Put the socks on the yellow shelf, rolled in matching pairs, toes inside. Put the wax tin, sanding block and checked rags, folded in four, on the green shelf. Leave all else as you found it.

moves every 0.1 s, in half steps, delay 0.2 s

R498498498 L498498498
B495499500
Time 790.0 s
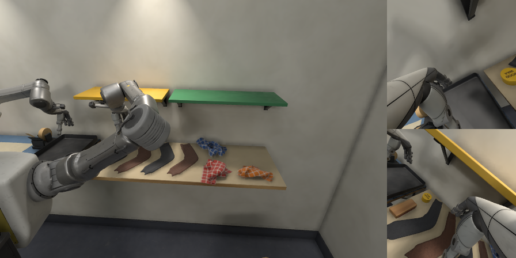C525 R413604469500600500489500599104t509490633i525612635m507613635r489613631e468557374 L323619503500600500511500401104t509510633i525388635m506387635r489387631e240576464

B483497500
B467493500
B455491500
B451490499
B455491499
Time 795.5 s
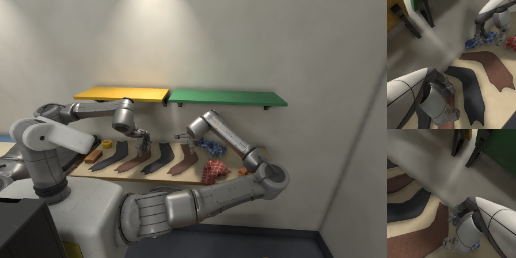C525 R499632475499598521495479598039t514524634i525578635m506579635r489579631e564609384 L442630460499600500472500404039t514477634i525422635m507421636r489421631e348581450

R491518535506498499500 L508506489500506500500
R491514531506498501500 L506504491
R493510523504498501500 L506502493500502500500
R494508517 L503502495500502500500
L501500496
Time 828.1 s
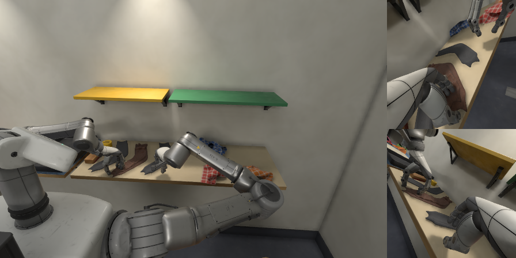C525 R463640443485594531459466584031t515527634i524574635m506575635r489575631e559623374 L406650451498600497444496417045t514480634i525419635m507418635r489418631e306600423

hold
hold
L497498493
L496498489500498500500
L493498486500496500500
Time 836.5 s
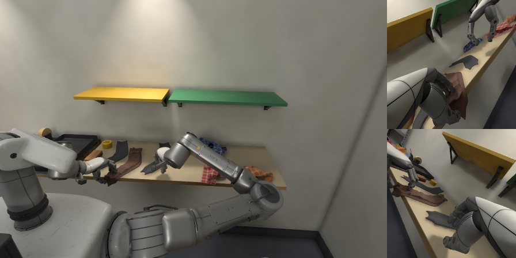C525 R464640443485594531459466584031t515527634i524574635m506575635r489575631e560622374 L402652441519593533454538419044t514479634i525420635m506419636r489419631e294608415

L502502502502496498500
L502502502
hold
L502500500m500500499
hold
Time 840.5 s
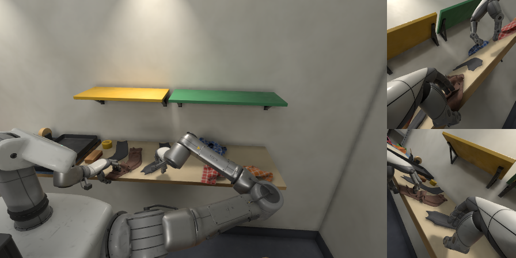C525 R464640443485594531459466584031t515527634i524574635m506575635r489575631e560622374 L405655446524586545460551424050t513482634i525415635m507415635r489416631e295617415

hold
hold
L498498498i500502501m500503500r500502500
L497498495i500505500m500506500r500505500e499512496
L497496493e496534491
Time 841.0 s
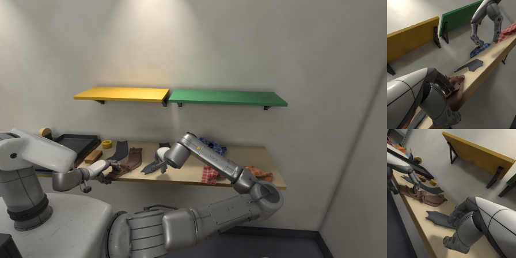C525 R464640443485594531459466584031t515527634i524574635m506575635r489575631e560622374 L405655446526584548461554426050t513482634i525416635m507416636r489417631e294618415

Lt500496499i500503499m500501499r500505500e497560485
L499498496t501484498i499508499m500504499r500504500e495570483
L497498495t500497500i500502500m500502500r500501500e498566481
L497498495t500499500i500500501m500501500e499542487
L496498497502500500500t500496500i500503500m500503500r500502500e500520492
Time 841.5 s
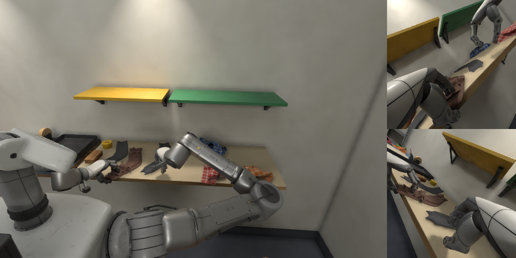C525 R464640443485594531459466584031t515527634i524574635m506575635r489575631e560622374 L404655445526584547461554426036t515474634i525423635m506421635r489423631e294632411

L498500500t500501500i500500501m500501500r500499500e496502497
Li500501500m500502500
Li500499500
hold
Li500502500m500502500r500501500
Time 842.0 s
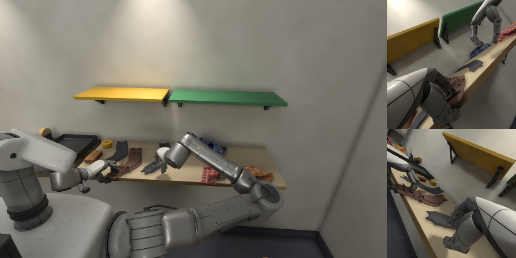C525 R464640443485594531459466584031t515527634i524574635m506575635r489575631e560622374 L404655445526584548460555426038t514477634i525423636m507422635r489422631e293633410

L500498498495500503500t501496500i500504500m500504500r500504500
L500496498491500504500t500493499i500504499m500502499r500506500
L500494500489500506500t500500501i500502500m500501500r500501500
L500494500486500507500t500501501i500502500m500503500r500501500
L500494500486500507500t500495499i500504499m500503499r500503500
L502494500486500507500t501491498i499506499m500504499r500505500
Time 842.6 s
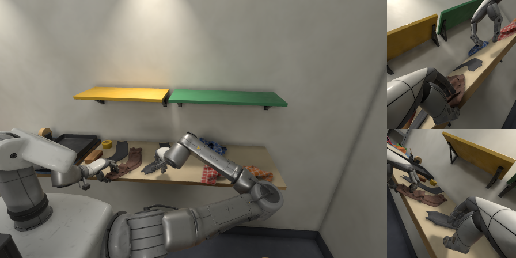C525 R464640443485594531459466584031t515527634i524574635m506575635r489575631e560622374 L404654445523587543459548423034t515474634i525425635m507423635r489426631e294631412

L502494500486500507500t500499500i500501500m500502500r500499500
L500494500486500507500m500502501
L500494502486500507500
L500496502486500507500i500499500
L500496500486500507500i500499500
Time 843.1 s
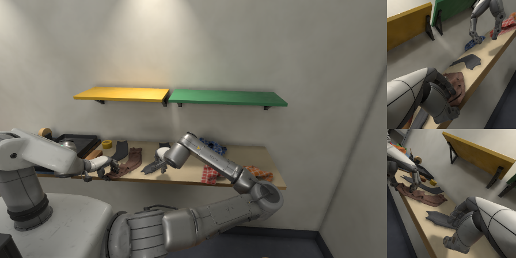C525 R464640443485594531459466584031t515527634i524574635m506575635r489575631e560622374 L404653445516594530456534417030t515473634i525427635m507426636r489426631e298624416

L500496500486500507500
L500498500491500506500i500499500
hold
hold
Lm500501499
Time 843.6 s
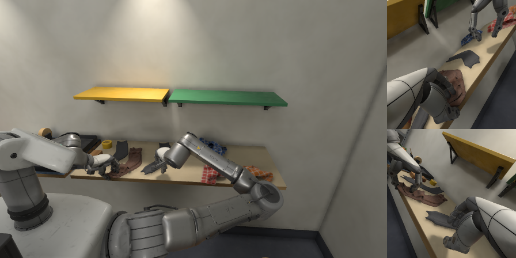C525 R464640443485594531459466584031t515527634i524574635m506575635r489575631e560622374 L404652445511597521454524414030t515473634i525426635m507426636r489426631e300621419

L500498500496500501500t501496500i500503500m500505499r500504500
L502496502486500507500t501494500i500505500m500506500r500505500
L503494505481500510500m500505500r500505500
L503494505482500508500t501495500i500505500m500505500r500505500
L502494502486500507500t501496500i500505500m500505500r500505500
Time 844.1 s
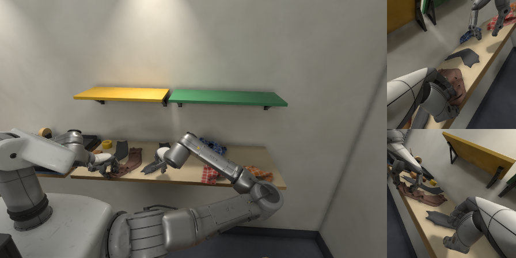C525 R464640443485594531459466584031t515527634i524574635m506575635r489575631e560622374 L404651445508599515453517413023t515469634i525429635m507430635r489429631e301619420

L500494502491500504500t501496500i500505500m500505500r500505500
L500496502493500503500t501496500i500505500m500505500r500505500
L502496502t501496500i500505500m500505500r500505500
L502496502498500502500t501496500i500505500m500505500r500505500
L502498502498500502500t501496500i500506500m500505500r500505500
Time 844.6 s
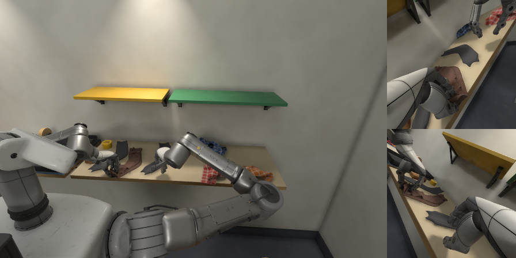C525 R464640443485594531459466584031t515527634i524574635m506575635r489575631e560622374 L405650446503600505453506412009t516462634i525437636m507438635r489438631e305616423

L502498502498500502500t501495500i500506500m500505500r500505500
L502498502t501495500i500506500m500505500r500505500
L502498502t501494500i500507499m500506500r500505500
Lt501493499i499507498m500507499r500505500
Lt501490497i498507498m499504498
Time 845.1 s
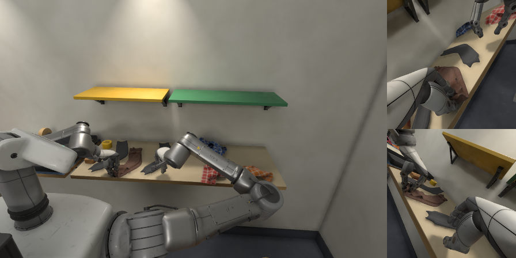C525 R464640443485594531459466584031t515527634i524574635m506575635r489575631e560622374 L406650447502600503453504412001t517460636i526443637m507444637r489445632e307616423

Lt503477492i496513495m499508496
Lt505464484i494520491m499511493
Lt506458479i494524488m499514492
Lt506458479
Lt506459479i492523489
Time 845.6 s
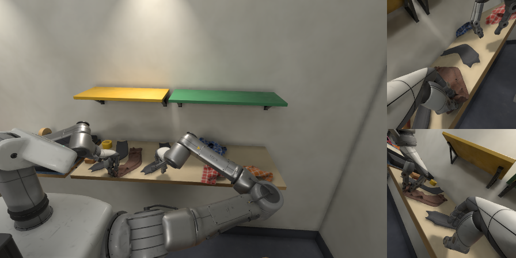C525 R464640443485594531459466584031t515527634i524574635m506575635r489575631e560622374 L406650447502600503453504412000t517459636i527445636m508444636r489449632e307616424

Lt506459480
Lt505460479
Lt506459479m499513493
Lt506459479
Lt506459479
L498494498496500501500t506459479
L498488498493502505500t506459479
L498484498491504506500t506459479
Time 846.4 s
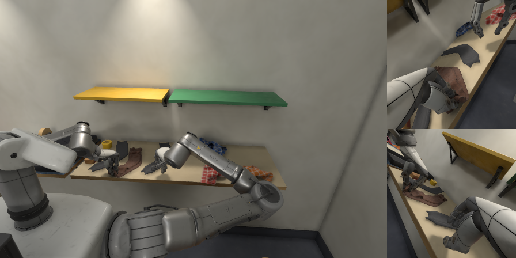C525 R464640443485594531459466584031t515527634i524574635m506575635r489575631e560622374 L405650447501600502453502412000t517458636i526444636m505446636r489449632e307616424

L498480498488504508500t506459479
L500480500486504507500t506459479
L502482502484502509500t506459479
L503484505484500509500t506459479
L506484509486500509500t506459479
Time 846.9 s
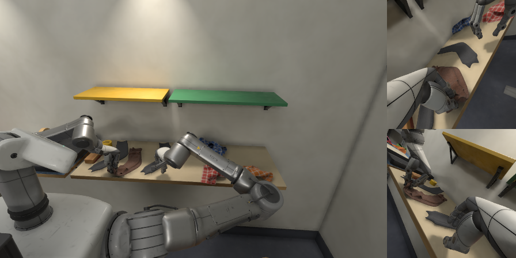C525 R464640443485594531459466584031t515527634i524574635m506575635r489575631e560622374 L405645447495599490450489414000t517458636i526445636m505446636r489449632e310611426

L509486514486500509500t506459479
L511488517484500509500t506459479
L510490519484500509500t506459479
L510494519484500509500t506459479
L510498521486500509500t506459479
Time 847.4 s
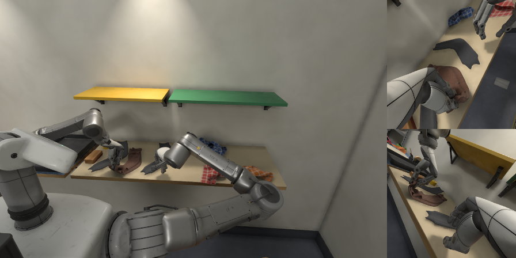C525 R464640443485594531459466584031t515527634i524574635m506575635r489575631e560622374 L408642450486596476452472417000t517458636i526445636m505446636r489449632e319608430

L510502521486500509500t506459479
L510504519486500509500t506459479
L511506517488500508500t506459479
L509508514493500505500t506459479
L505508513495500503500t506459479
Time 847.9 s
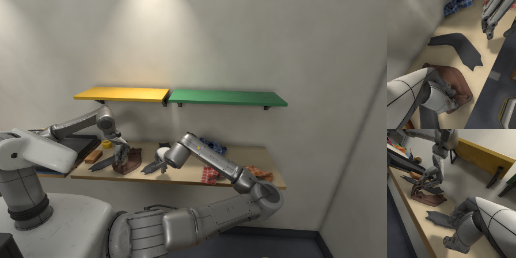C525 R464640443485594531459466584031t515527634i524574635m506575635r489575631e560622374 L411643455478590463455457422000t517458636i526445636m505446636r489449632e328607433

L504510511t506459479
L504512509498500502500t506459479
L503512507t506459479
L501510504t506459479
L500506500500500500500t506459479
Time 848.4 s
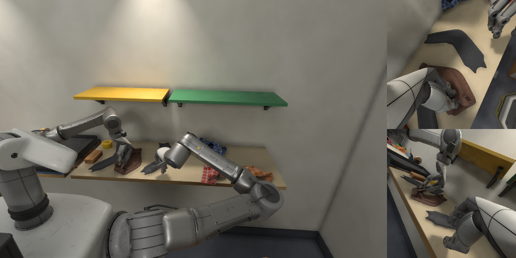C525 R464640443485594531459466584031t515527634i524574635m506575635r489575631e560622374 L412646459476588459456453424000t517458636i526445636m505446636r489449632e332608434

L500502498t506459479
Lt506459479
Lt506459479
Lt506459479
Lt506459479
Lt506459479
Lt506459479
Lt506459479
Lt506459479
Lt506459479
Lt506459479
Lt506459479
Lt506459479
Lt506459479
Lt506459479
Lt506459479
Lt506459479
Lt506459479
Lt506459479
Lt506459479
Lt506459479
Lt506459479
Lt506459479
Lt506459479
Lt506459479
Lt506459479
Lt506459479
Lt506459479
Lt506459479
Lt506459479
Lt506459479
Lt506459479
Lt506459479
Lt506459479
Lt506459479
Lt506459479
Lt506459479
Lt506459479
Lt506459479
Lt506459479
Lt506459479
Lt506459479
Lt506459479
Lt506459479
Lt506459479
Lt506459479
Lt506459479
Lt506459479
Lt506459479
Lt506459479
L498498500505500497500t505464482i494520490m500509494r500498500
L498500500514500491500t501484492i498503498m501497498r500489501
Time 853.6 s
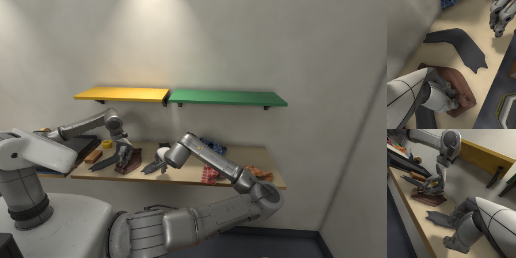C525 R464640443485594531459466584031t515527634i524574635m506575635r489575631e560622374 L413647459476588459456453424000t517458636i526445636m505446636r489449632e332609435

L498500500521500488500t498508498i500487500m501485499r500483500
L498500500523500487500t497517499i499482499m501480500r500480501
L500500500521500486500t497521500i499481499m501481500r500488499
L502500502521500488500t498514500i499488499m500490500r500491499e473518492
L502500502519500488500t499504500i500496500m500497500
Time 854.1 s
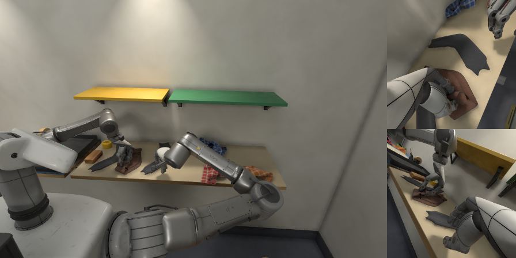C525 R464640443485594531459466584031t515527634i524574635m506575635r489575631e560622374 L413648460484595473452469418021t516467634i525431636m506429635r489430632e325610432

L501500504519500490500i500501500m500501500
L499498504517500489500
L502500502517500489500
L501500504516500491500
L501500504516500491500
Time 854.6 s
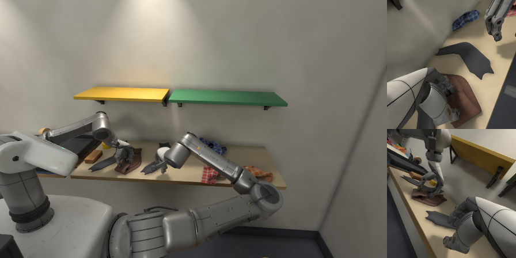C525 R464640443485594531459466584031t515527634i524574635m506575635r489575631e560623375 L414648462494599490450488414035t514475634i525424635m507424635r489424631e320613430

L503500505514500491500
L503498505512500492500
L501498504509500494500
hold
hold
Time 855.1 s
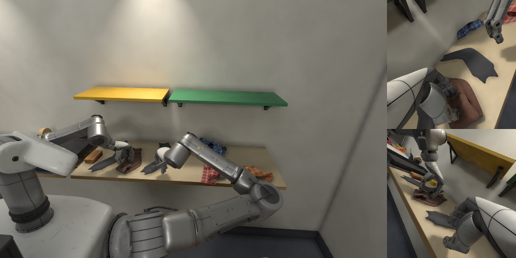C525 R464640443485594531459466584031t515527634i524574635m506575635r489575631e559623375 L416648464502600503450503414035t514475634i525424635m507424635r489424631e317615429

Lt500499500
hold
L498498498
L498492498
L498484498498500502500
L498478498495500503500
L499474496495500503500
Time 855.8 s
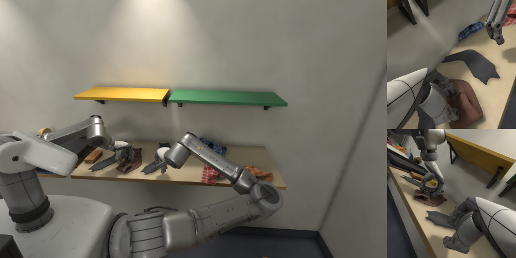C525 R464640443485594531459466584031t515527634i524574635m506575635r489575631e559623375 L415647464502600504450504414034t514474634i525424635m507424635r489424631e317614429

L497474495493500503500
L497474495493500505500
L497480493491500506500
L496488489488500508500
L494492482481500510500
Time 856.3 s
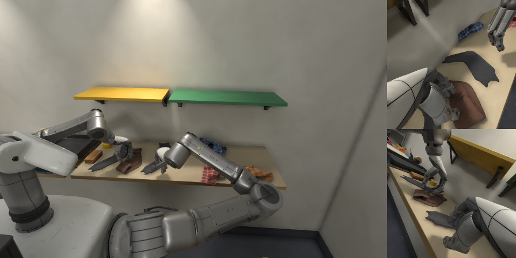C525 R464640443485594531459466584031t515527634i524574635m506575635r489575631e559623375 L415641463498600497450496414034t515474634i525424635m507424635r489424631e319609430

L491492476479500512500
L493494476481500510500
L494496478484500509500
L495504487488500508500
L497510495493500505500
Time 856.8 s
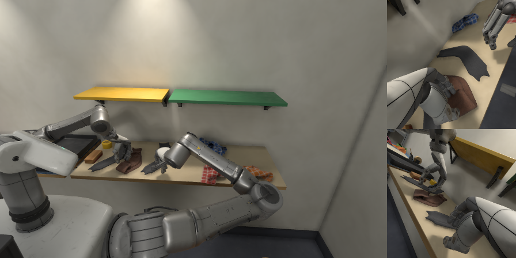C525 R464640443485594531459466584031t515527634i524574635m506575635r489575631e559623375 L413640458489597481451478416034t515474634i525424635m507424635r489424631e323606432

L496518497
L496524497498500502500
L496524497498500502500
L498520498
L498510498
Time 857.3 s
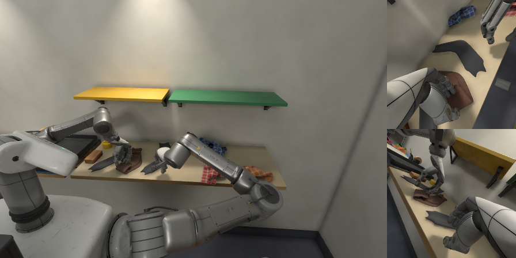C525 R464640443485594531459466584031t515527634i524574635m506575635r489575631e559623375 L413644457486596477452473417034t515474634i525424635m507424635r489424631e324608432

L498502498
hold
hold
L497498495
L495498493
L494498491
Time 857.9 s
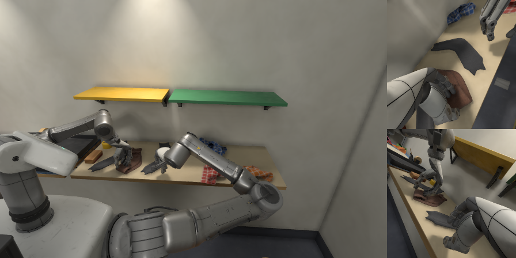C525 R464640443485594531459466584031t515527634i524574635m506575635r489575631e559623375 L413646456486596476452473417034t515474634i525424635m507424635r489424631e324609432

L492498488
L491500486
L491500486
L491498486
L491498486
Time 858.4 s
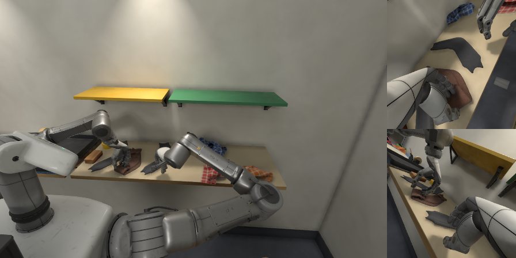C525 R464640443485594531459466584031t515527634i524574635m506575635r489575631e559623375 L411646454486596477452473417034t515474634i525424635m507424635r489424631e322610431

L491498486
L491498486
L492500488
L496500491
hold
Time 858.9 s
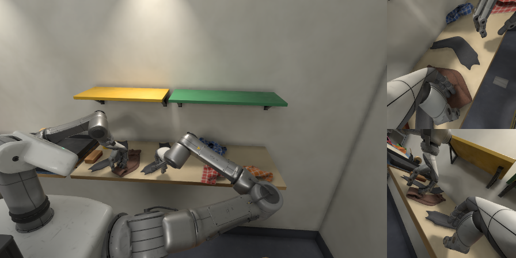C525 R464640443485594531459466584031t515527634i524574635m506575635r489575631e559623375 L409646451486596477452473417034t515474634i525424635m507424635r489424631e320609430

hold
hold
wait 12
L496500497505500497500t500502500i499498500m500498500r500497500
L497500495509500496500i499497500
L495500495512500492500i500497500
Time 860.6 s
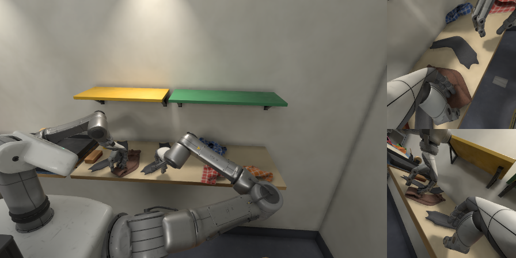C525 R464640443485594531459466584031t515527634i524574635m506575635r489575631e559623375 L409646450486596477452473417034t515474634i525424635m507424635r489424631e320609430

L495502495517500489500t500501500
L495504493519500488500
L495504493521500488500i500501500
L495504493523500487500
L495504493523500487500
